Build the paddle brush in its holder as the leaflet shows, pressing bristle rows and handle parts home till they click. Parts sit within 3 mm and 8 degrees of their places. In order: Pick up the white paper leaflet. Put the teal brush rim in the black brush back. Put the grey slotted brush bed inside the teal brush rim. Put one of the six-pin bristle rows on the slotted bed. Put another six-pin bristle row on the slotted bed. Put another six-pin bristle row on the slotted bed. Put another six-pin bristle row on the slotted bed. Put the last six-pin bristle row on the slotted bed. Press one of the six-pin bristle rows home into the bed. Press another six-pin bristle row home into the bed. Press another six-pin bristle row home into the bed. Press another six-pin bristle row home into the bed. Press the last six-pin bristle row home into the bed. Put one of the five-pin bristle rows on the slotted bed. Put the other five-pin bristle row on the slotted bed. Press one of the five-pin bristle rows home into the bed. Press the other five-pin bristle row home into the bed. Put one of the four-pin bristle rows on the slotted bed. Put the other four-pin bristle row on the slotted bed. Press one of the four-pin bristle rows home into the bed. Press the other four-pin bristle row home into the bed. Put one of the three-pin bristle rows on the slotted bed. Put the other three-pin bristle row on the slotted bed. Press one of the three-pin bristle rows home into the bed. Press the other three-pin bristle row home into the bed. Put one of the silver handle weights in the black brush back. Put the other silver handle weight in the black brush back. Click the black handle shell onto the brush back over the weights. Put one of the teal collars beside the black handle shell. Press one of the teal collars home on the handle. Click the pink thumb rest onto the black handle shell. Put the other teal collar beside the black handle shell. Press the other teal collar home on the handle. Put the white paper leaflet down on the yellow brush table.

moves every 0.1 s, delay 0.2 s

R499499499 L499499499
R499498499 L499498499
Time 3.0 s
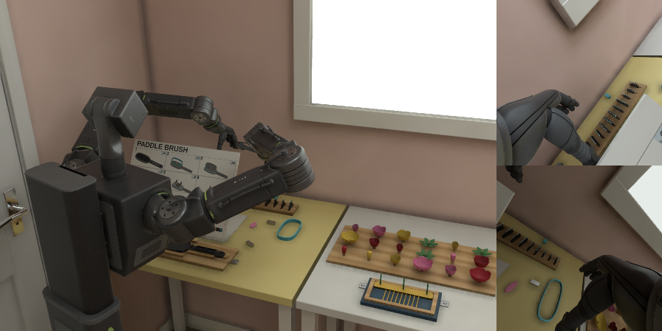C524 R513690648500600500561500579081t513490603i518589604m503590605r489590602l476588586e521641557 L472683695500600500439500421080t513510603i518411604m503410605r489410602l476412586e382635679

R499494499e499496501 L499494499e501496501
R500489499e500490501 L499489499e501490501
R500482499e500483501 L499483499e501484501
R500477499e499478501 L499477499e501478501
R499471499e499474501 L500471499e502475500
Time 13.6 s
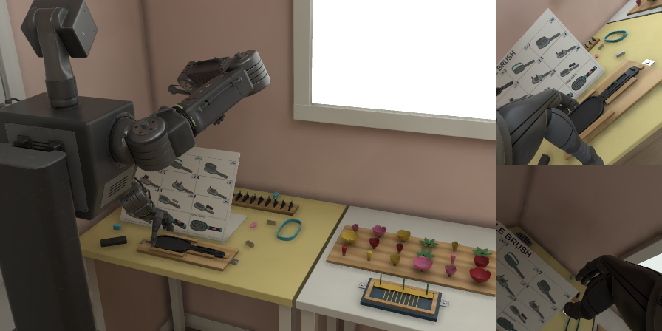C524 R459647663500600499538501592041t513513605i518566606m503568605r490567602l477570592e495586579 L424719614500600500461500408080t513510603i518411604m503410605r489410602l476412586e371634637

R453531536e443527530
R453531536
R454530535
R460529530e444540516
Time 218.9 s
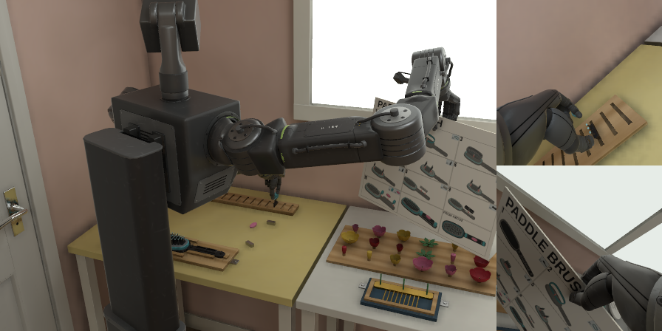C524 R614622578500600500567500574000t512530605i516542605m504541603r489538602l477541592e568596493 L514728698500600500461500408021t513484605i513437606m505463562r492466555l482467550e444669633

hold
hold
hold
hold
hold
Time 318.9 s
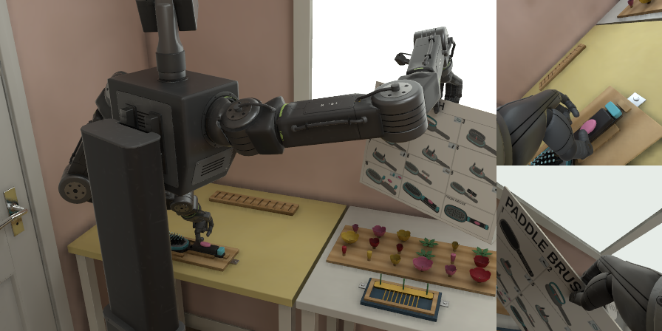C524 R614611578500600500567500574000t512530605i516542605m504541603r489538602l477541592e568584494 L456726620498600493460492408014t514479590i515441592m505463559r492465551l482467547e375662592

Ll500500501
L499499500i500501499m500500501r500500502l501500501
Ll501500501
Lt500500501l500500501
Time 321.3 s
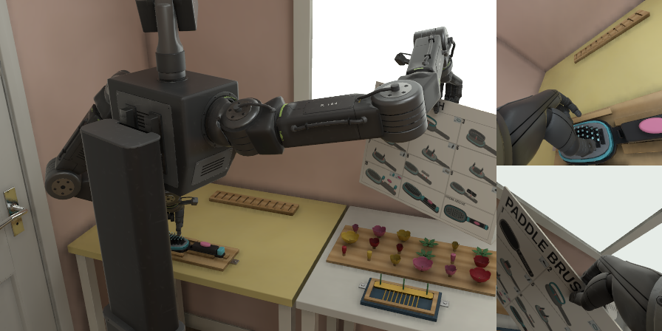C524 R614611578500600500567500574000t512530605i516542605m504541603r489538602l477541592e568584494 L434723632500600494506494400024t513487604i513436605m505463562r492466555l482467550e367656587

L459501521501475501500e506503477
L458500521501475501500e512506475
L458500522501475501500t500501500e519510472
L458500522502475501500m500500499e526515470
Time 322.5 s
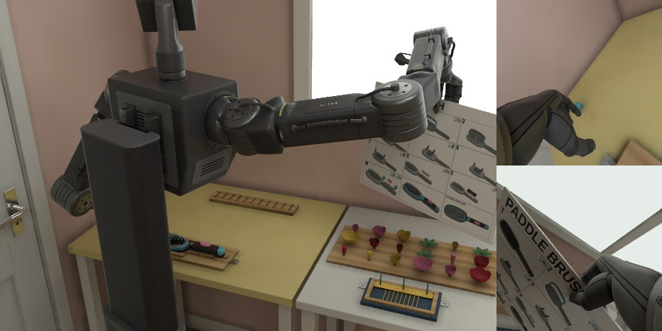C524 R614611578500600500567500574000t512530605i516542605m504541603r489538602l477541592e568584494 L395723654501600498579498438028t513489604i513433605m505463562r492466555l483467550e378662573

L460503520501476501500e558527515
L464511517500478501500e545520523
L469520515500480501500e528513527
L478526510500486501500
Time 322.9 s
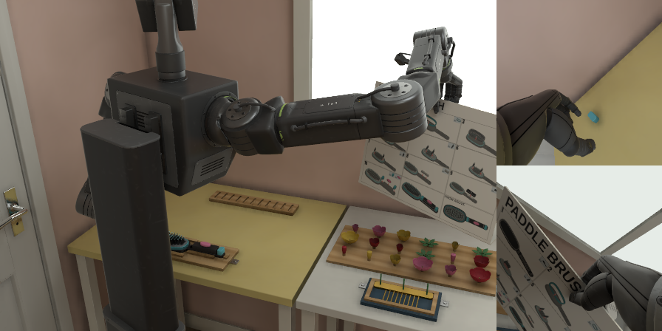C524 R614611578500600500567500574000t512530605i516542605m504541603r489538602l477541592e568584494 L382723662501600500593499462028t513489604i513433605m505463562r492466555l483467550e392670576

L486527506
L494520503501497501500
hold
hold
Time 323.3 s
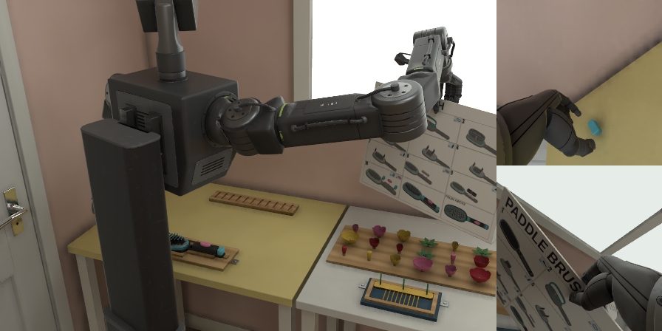C524 R614611578501600500567500574000t512530605i516542605m504541603r489538602l477541592e568584494 L375731665501600500597499476028t513489604i513433605m505463562r492466555l483467550e399673584

hold
hold
hold
hold
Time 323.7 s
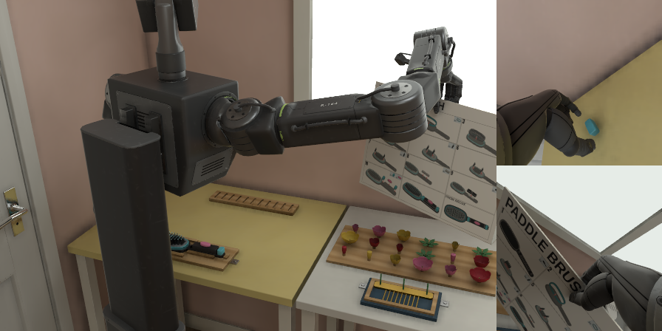C524 R614611578500600500567500574000t512530605i516542605m504541603r489538602l477541592e568584494 L375733665500600500597500477028t513489604i513433605m505463562r492466555l483467550e399673585

hold
hold
hold
hold
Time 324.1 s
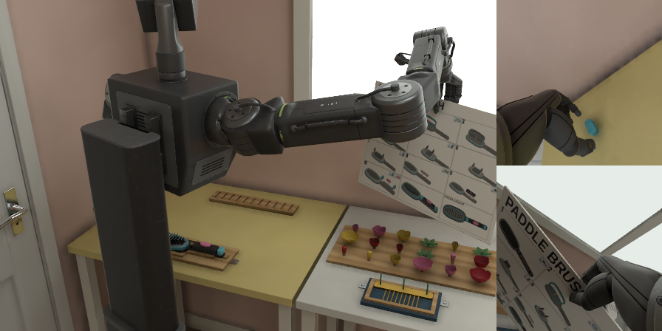C524 R614611578500600500567500574000t512530605i516542605m504541603r489538602l477541592e568584494 L375733665500600500597500477028t513489604i513433605m505463562r492466555l483467550e399673585

L497505501499499500500
L497511503
L497516504
L498518502500499500500
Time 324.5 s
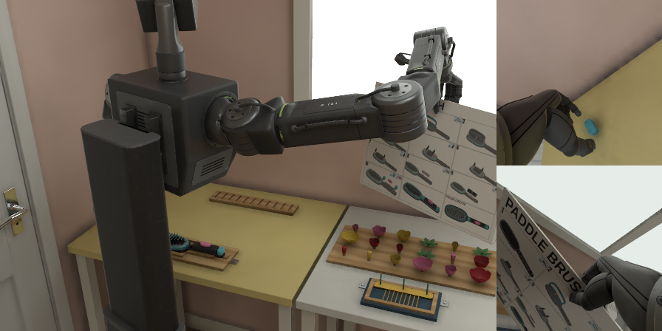C524 R614611578500600500567500574000t512530605i516542605m504541603r489538602l477541592e568584494 L375734665500600500597500477028t513489604i513433605m505463562r492466555l483467550e399673585

L499514501
hold
hold
Lt500497500i500502500
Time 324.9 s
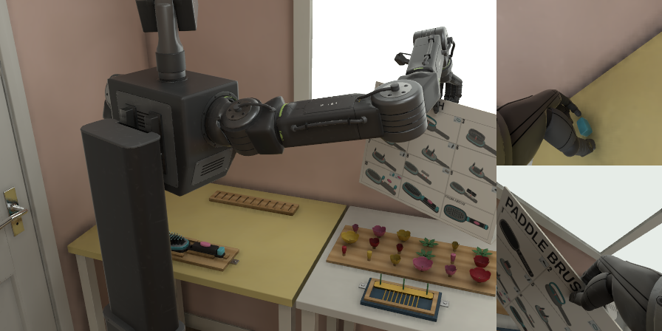C524 R614611578500600500567500574000t512530605i516542605m504541603r489538602l477541592e568584494 L374739666500600500598500478028t513489604i513433605m505463562r492466555l483467550e400674588

Lt500491500i500508500
Lt500488500i500512500
Lt500489500i500511500
Lt500498500i500502500
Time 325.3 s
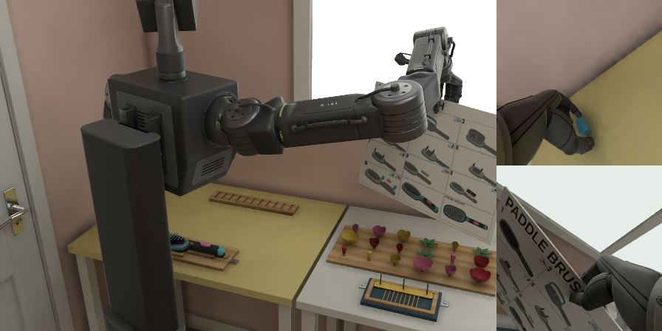C524 R614611578500600500567500574000t512530605i516542605m504541603r489538602l477541592e568584494 L374739666500600500598500478020t513484604i513438605m505463562r492466555l483467550e400674588

Lt501493498i501507498m500500499r500500499l500500499
Lt501487496i502513496m500500497r500500497l500500498
Lt501484495i502516495
Lt501484495i502517495m500500497l500500498
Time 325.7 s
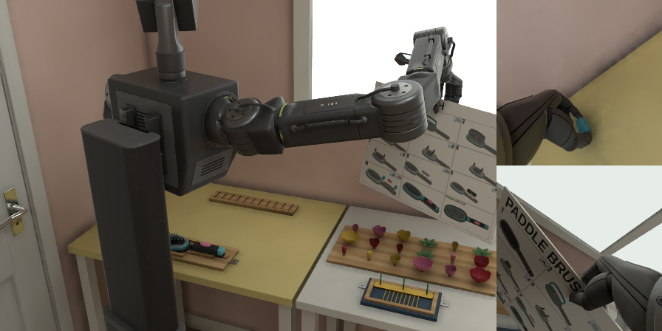C524 R614611578500600500567500574000t512530605i516542605m504541603r489538602l477541592e568584494 L374739666500600500598500478012t513478604i513443605m505463561r492466554l482467549e400674588

Lm500500497r500500498l500500498
Lr500500498
Lm500500497r500500498l501499498
hold
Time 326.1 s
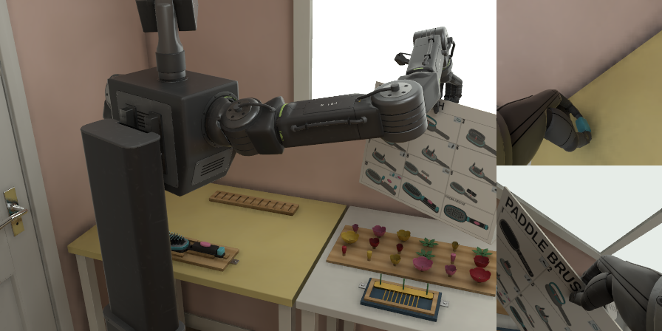C524 R614611578500600500567500574000t512530605i516542605m504541603r489538602l477541592e568584494 L374739666500600500598500478011t513477604i513444605m505463557r492466551l482467547e400674588

Lm500500498r500500498l500500498
hold
L498492499m500499498r500499498l500500498
L498477499
L502462497500502500500
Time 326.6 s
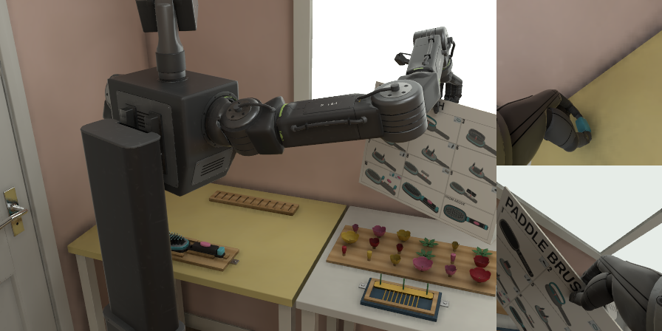C524 R614611578500600500567500574000t512530605i516542605m504541603r489538602l477541592e568584494 L374739666500600500598500478011t513477604i513444605m505463555r492467549l482466544e400674588

L509452495500507499500e501499481
L517456490500513499500r499499499l500499500e510500475
L524468485500518500500e507498469
L529482481500522500500e493493466
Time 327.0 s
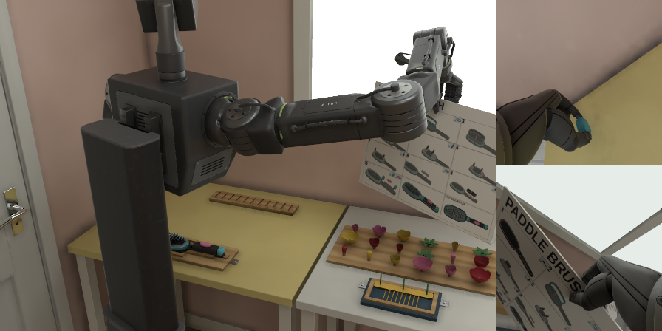C524 R614611578500600500567500574000t512530605i516542605m504541603r489538602l477541592e568584494 L375729666500600500597500476011t513477604i513444605m505462553r492466548l482466543e400673584

L532493479500524500500e483489466
L533498479500525500500e482487468
L534500479500525499500e477485472
L534501479499525499500e474484476
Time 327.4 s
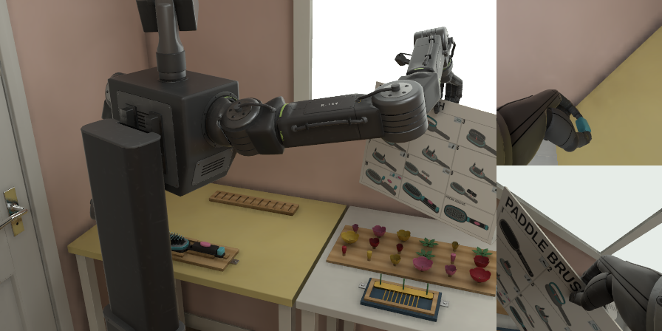C524 R614611578500600500567500574000t512530605i516542605m504541603r489538602l477541592e568584494 L384721661499600500589501455011t513477604i513444605m505462553r491465547l482465543e399672574

L534501479499525499500e472483480
L534501479499525499500e467481486
L534501479500525499500e460479494
L534501479500525499500e455477502
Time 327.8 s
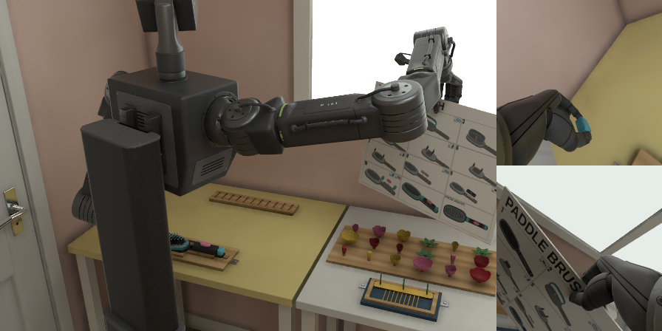C524 R614611578500600500567500574000t512530605i516542605m504541603r489538602l477541592e568584494 L395721654499600500574501432011t513477604i513444605m505462553r491465547l482465543e392667565

L534501478500525498500e457477508
L533501478499526498500e466481508
L533501477499526499500e476485505
L534501478499526499500
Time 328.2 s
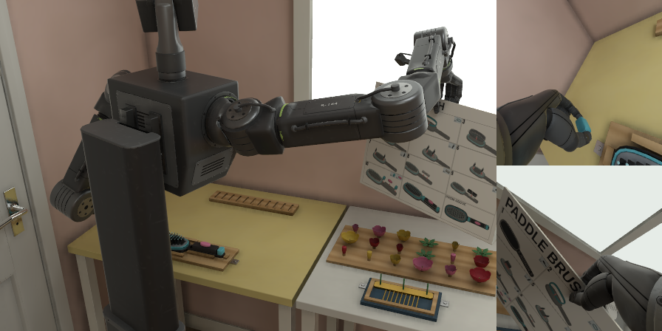C524 R614611578500600500567500574000t512530605i516542605m504541603r489538602l477541592e568584494 L407721648499600501552501415011t513477604i513444605m505462553r491465547l482465543e379660564

L534500478499525499500
L533500478500525499500e494494498
L533500479500525499500
L533500479500525499500
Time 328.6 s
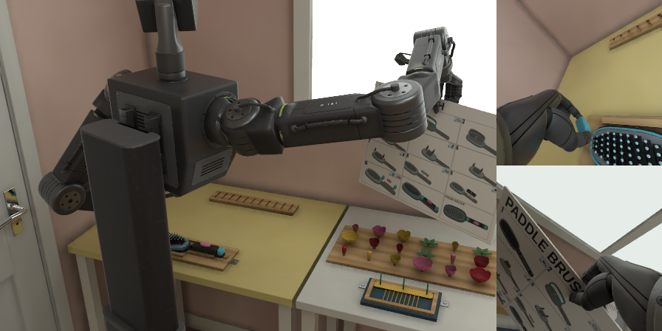C524 R614611578500600500567500574000t512530605i516542605m504541603r489538602l477541592e568584494 L418721641499600500526500403011t513477604i513444605m505462553r491465547l482465543e373656566

L533500479500525499500
L533501479499525499500
L533501479499525499500
L531506480499524499500
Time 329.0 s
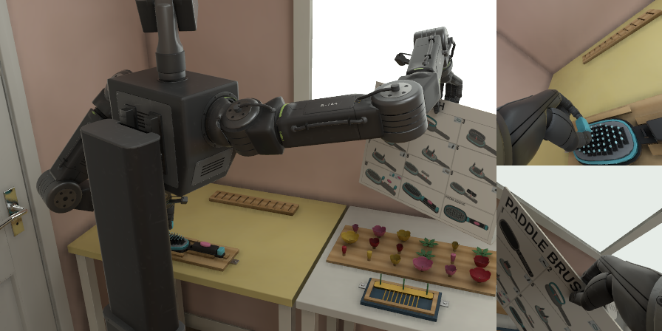C524 R614611578500600500567500574000t512530605i516542605m504541603r489538602l477541592e568584494 L429721634499600500498500400011t513477604i513444605m505462553r491465547l482465543e371655566

L528514482500522499500
L522522486500517499500
L513526491e506507511
L506522495e505506507
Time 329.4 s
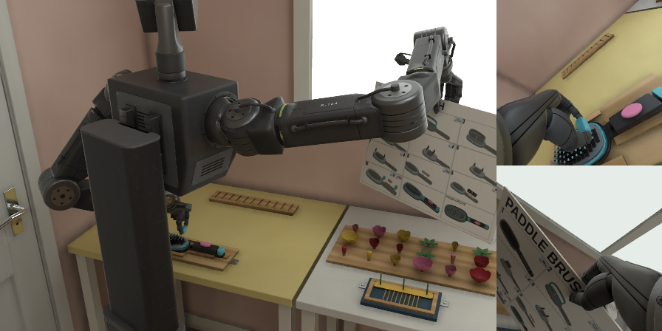C524 R614611578500600500567500574000t512530605i516542605m504541603r489538602l477541592e568584494 L440723627499600500472500404011t513477604i513444605m505462553r491465547l482465543e370656570

L501514498e503503505
L499506499499501500500e501502502
L498502500500501500500
hold
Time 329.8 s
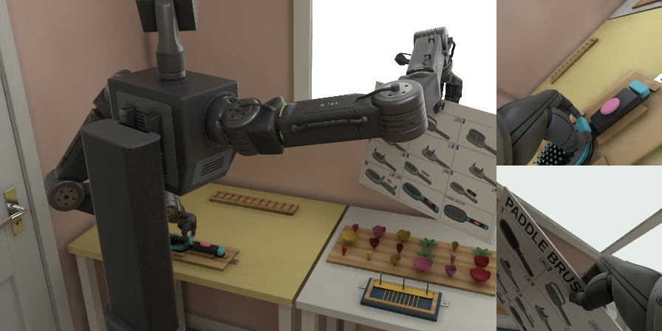C524 R614611578500600500567500574000t512530605i516542605m504541603r489538602l477541592e568584494 L444730625500600500464500407011t513477604i513444605m505462553r491465547l482465543e372658572

L499500500
hold
hold
hold
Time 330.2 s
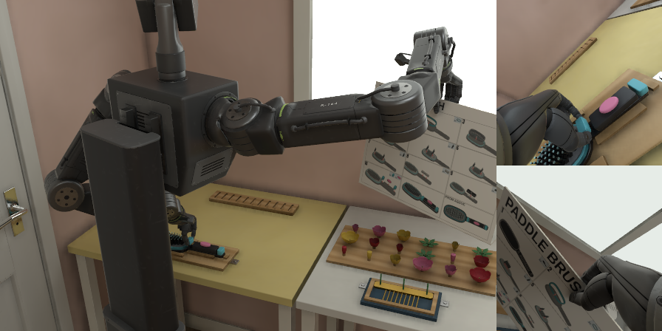C524 R614611578500600500567500574000t512530605i516542605m504541603r489538602l477541592e568584494 L444730625500600500463500407011t513477604i513444605m505462553r491465547l482465543e372658572

hold
hold
hold
L499500499
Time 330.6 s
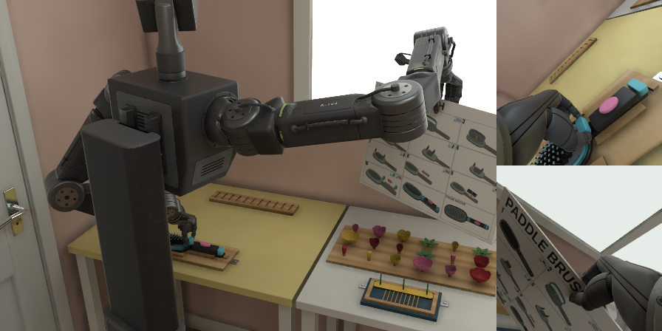C524 R614611578500600500567500574000t512530605i516542605m504541603r489538602l477541592e568584494 L444730625500600500463500407011t513477604i513444605m505462553r491465547l482465543e372658572

L500502498500500499500
L501504498500500498500
L501506499
L500507499
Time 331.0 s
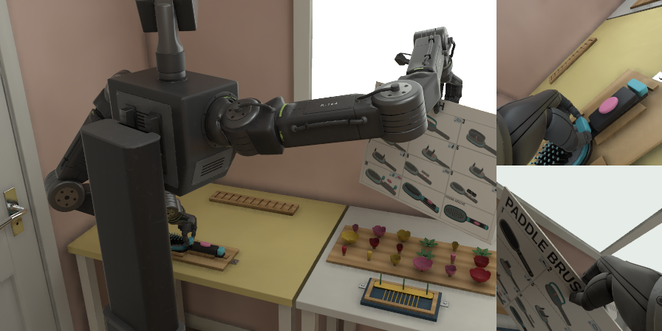C524 R614611578500600500567500574000t512530605i516542605m504541603r489538602l477541592e568584494 L444731625500600500463500407011t513477604i513444605m505462553r491465547l482465543e372658572

L499507500
L499506500
hold
hold
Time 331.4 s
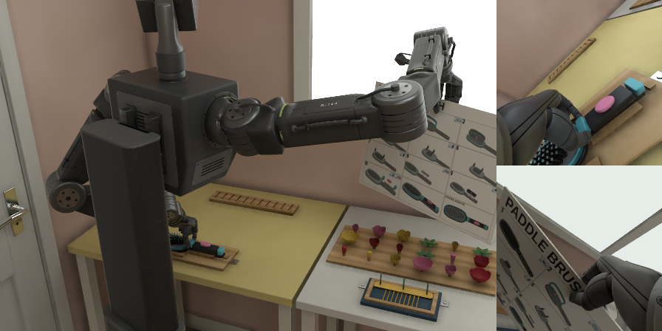C524 R614611578500600500567500574000t512530605i516542605m504541603r489538602l477541592e568584494 L445733625501600500463501407011t513477604i513444605m505462553r491465547l482465543e373659572

hold
hold
Lt500492498i501509498
Lt501500500i500501500
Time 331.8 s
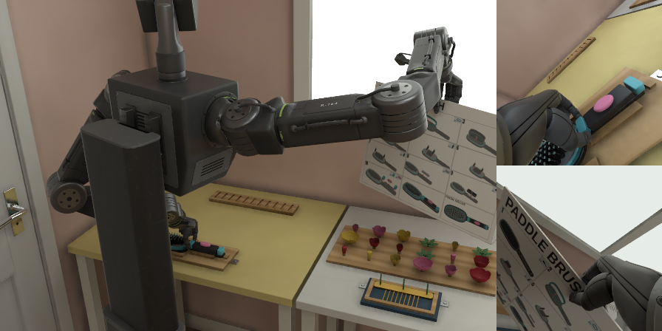C524 R614611578500600500567500574000t512530605i516542605m504541603r489538602l477541592e568584494 L445734625501600500463501407011t513477604i513444605m505462553r491465547l482465543e374659572

Lt500501500i500499500
Lt500501500i500498500
Lt500502500i500498500
Lt500502500i500498500
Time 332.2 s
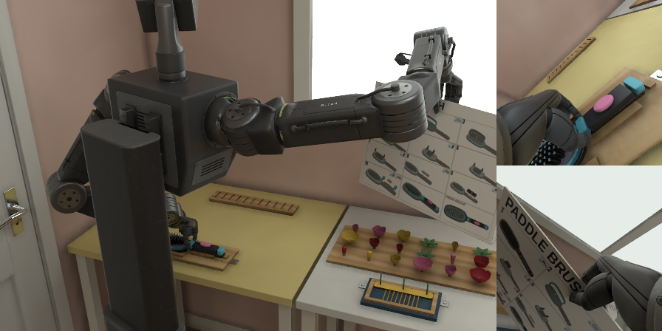C524 R614611578500600500567500574000t512530605i516542605m504541603r489538602l477541592e568584494 L445734625501600500463501407014t513479604i512443605m505462553r491465547l482465543e374659572

Lt500503500i500497500
Lt500503500m500501504r500502502l500501503
Lt500503500i500498500m500501506r500501505
Lm500501506l501502503
